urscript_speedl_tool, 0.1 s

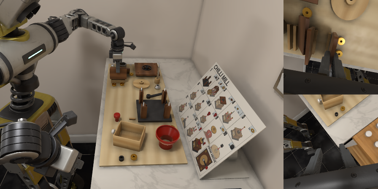R -158 486 361, 18 86 47, 93 0 -36, 42. L -98 610 1072, 1 100 1, 7 0 -100, 7. Camera 706, 3 58 81, 100 -6 0

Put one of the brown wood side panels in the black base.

speedl(in_tool([0.000, 0.000, 0.000, 0.00, 0.00, 0.00]), a=5) # right
rq_move(158) # right
speedl(in_tool([0.060, 0.103, -0.161, 0.04, -0.06, 0.60]), a=5) # left
rq_move(255) # left
